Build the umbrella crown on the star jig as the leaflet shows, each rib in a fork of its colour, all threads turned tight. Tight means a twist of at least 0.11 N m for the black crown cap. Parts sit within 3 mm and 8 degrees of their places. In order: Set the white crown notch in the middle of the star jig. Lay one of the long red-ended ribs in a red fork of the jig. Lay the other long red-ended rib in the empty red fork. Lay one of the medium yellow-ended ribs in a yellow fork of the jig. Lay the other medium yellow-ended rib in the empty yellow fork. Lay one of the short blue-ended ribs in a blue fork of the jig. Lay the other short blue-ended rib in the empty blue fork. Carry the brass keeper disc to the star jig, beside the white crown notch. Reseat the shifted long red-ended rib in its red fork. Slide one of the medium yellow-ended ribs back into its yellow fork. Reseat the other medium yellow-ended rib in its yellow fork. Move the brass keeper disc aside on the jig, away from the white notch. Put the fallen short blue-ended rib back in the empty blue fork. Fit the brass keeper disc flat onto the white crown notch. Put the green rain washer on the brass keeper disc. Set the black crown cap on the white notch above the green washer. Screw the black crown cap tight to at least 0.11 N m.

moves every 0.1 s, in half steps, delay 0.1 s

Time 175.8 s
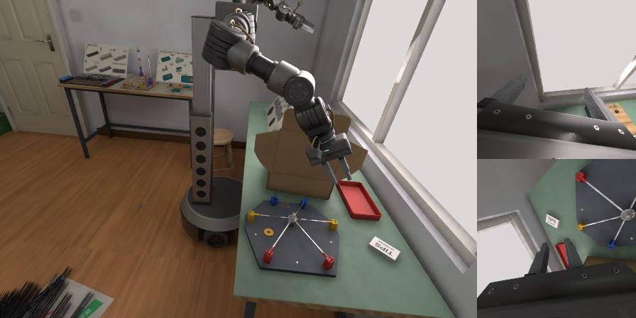C531 R588595391557580481423560522030e496519427 L617514672592534482474521406110e520475737

R601430525494488492500
R595428534494488492500
R590428545494486494500
R586426553494484497500
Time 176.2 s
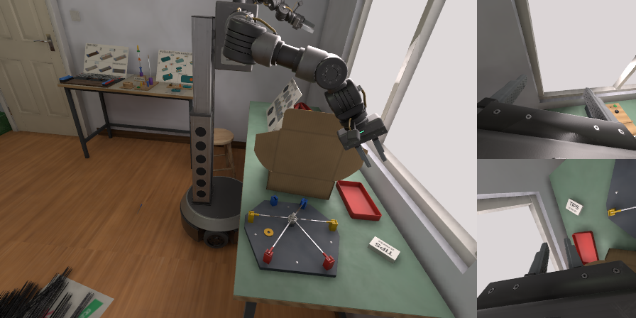C531 R609580397563576483425565513030e509515426 L617514672592534482474521406110e520475737

R579428563494482497500
R575428572494482497500
R566430584494480500500
R558434593496476501500
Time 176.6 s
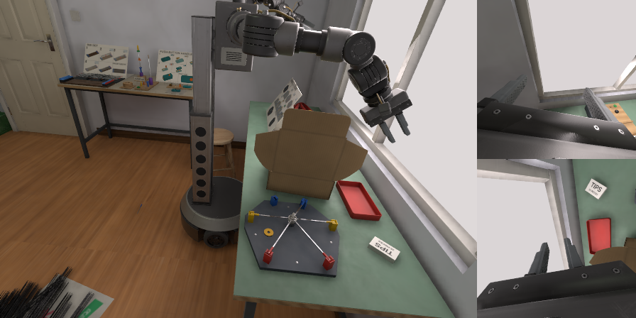C531 R626565411566574488425566501030e520510428 L617514672592534482474521406110e520475737

R548440600494474503500e548464513
R538444607496472504500
R530446613496472504500
R521454618493470504500
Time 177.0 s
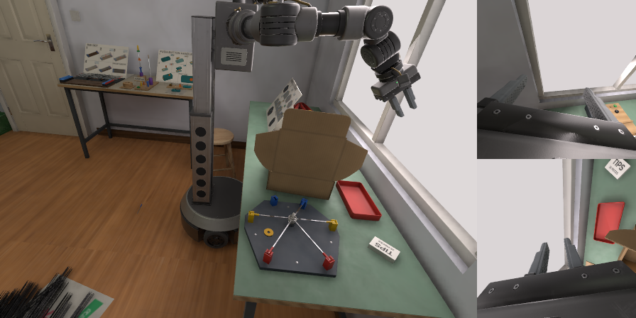C531 R635553432565576498425564484030e530503431 L617514672592534482474521406110e520475737

R514460623492466506500
R507464624492464506500
R499472624490464504500
R492478629489464503500e536468521
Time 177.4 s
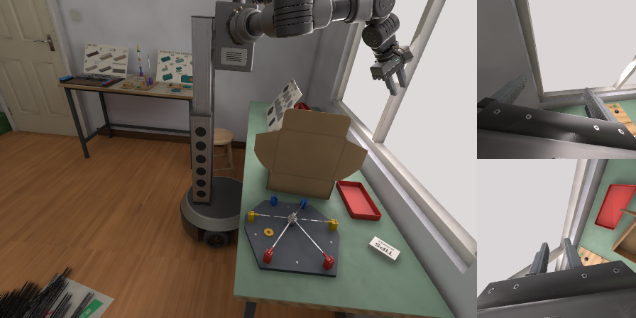C531 R638544458562578508429560462030e539497434 L617514672592534482474521406110e520475737

R485482628489464503500e534466522
R478486626486464503500e537466525
R471492625484464502500
R466494624484464502500
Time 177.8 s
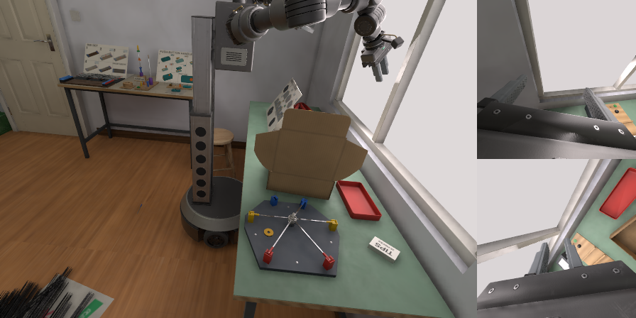C531 R634541484557580516441554440030e546490440 L617514672592534482474521406110e520475737

R461498624483464503500
R459500622480464503500
R455504618477466503500e557450559
R451506617476466502500e559444571
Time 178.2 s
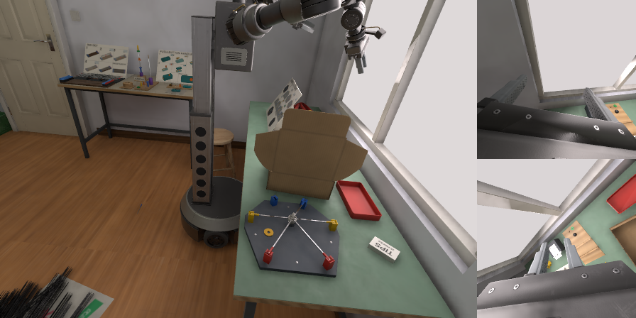C531 R626541510552584518459543420030e558482450 L617514672592534482474521406110e520475737

R445508617475468503500e563442587
R442510617475470503500e561430607
R439510614472472503500e556418626
R438510610470472505500e546418645
